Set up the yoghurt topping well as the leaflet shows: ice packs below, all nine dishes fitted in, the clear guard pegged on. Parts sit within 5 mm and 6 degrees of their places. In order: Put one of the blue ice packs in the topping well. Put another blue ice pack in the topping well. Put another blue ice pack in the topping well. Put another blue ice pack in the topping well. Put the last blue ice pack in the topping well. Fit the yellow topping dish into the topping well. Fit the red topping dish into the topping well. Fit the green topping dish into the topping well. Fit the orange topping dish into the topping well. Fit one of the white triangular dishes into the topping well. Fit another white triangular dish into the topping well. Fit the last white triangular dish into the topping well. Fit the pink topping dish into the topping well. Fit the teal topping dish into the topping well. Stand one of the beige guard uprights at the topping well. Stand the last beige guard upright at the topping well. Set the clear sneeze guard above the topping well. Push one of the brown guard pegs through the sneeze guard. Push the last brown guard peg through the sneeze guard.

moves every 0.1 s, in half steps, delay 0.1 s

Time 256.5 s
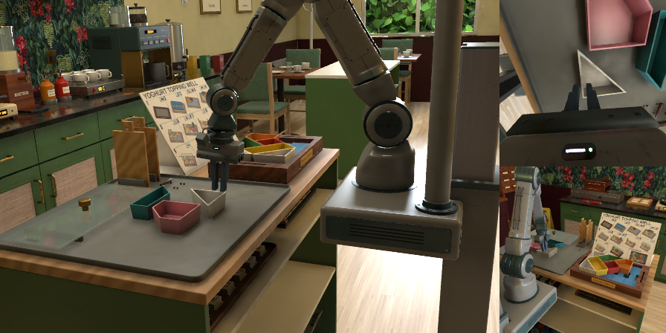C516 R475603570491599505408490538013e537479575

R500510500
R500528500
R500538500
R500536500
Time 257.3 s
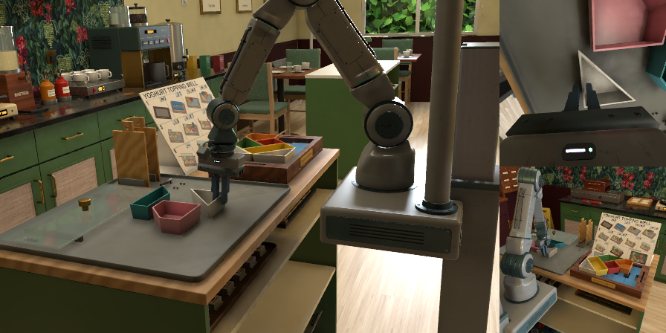C516 R475612570491599504408490538013e531483575

hold
R500498500500500500487
hold
R500500500
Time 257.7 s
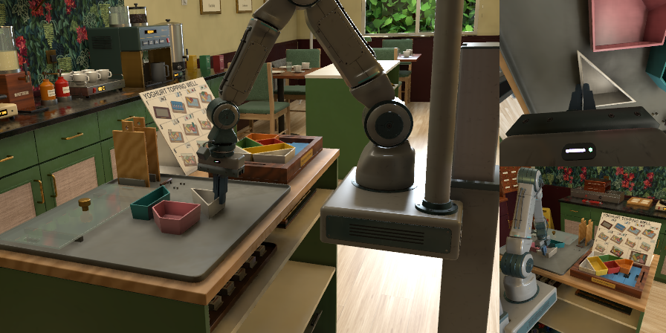C516 R475612570491599504408490538003e531482575

hold
R500496500
R500478500
R501454502
R506428512
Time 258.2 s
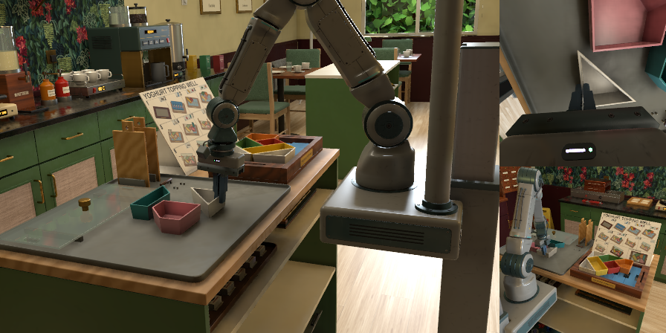C516 R475609570491599504408490538003e535480575

R515416528e572464500
R533438555
R549472580
R555490593
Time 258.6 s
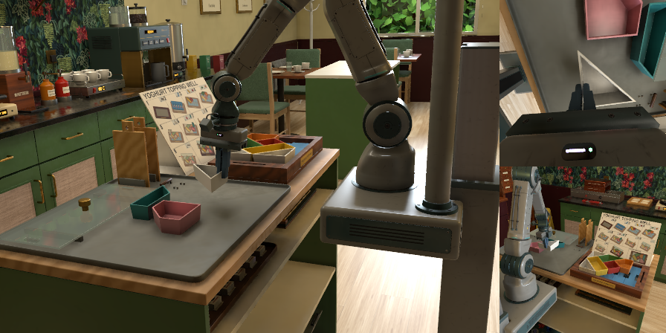C516 R480595579491599504408490538003e549474577

R556492595
R558492594
R559494596
R557492596
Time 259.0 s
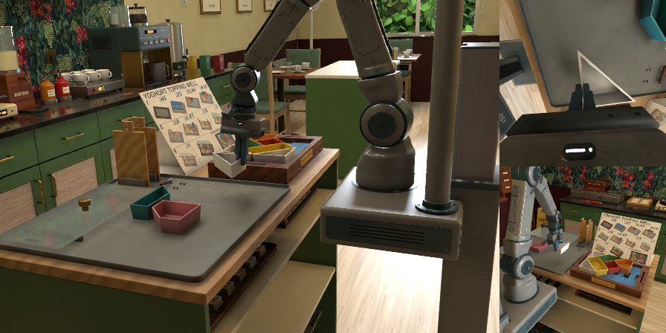C516 R493593599491599504408490538003e558472581

R556492595
R555492593
R556494595
R556492595
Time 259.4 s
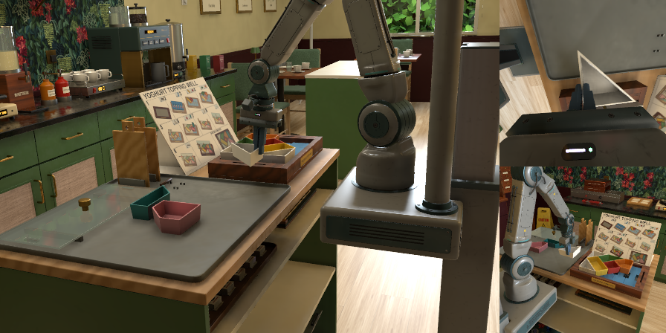C516 R505592620491599504408490538003e563471585

R556492595
R556492595
R556494595
R556494595
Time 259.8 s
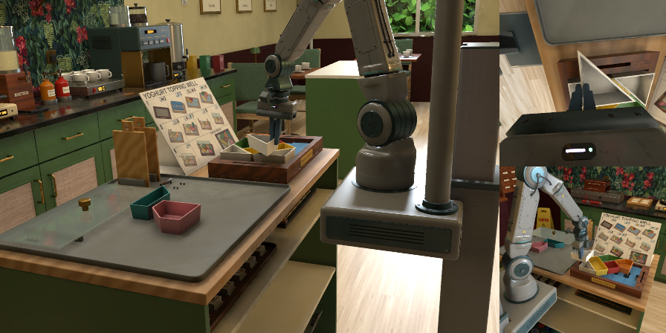C516 R518590641491600504408490538003e565472591

R556492595
R558492594
R557494592
R553494588
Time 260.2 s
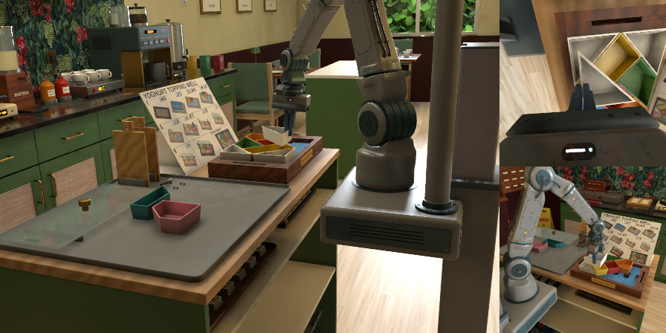C516 R531588661491600504408490538003e567474601

R544498576
R528508549
R515516524
R505514509
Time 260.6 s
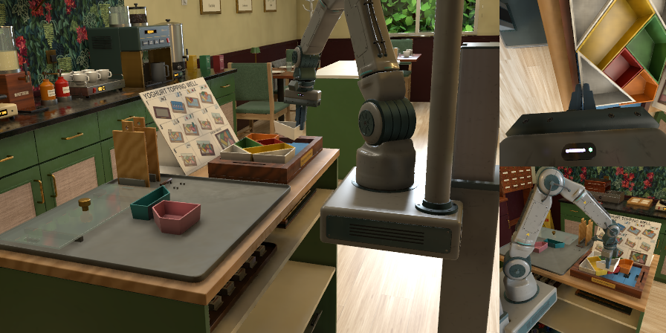C516 R539589675491600504408490538003e568477608

R501504502
hold
hold
R499510498498500501500
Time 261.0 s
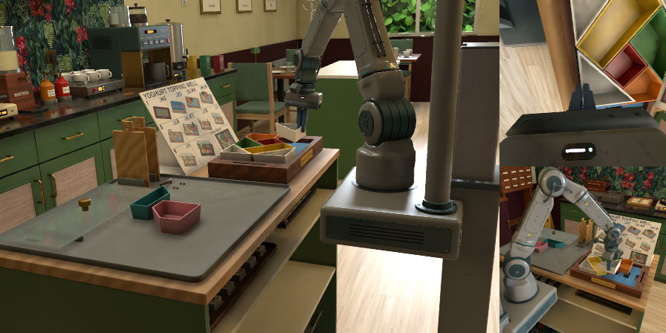C516 R539590675491600505408490538003e567478608

R501522497
R502536499499500503500
R500542500
R500540500
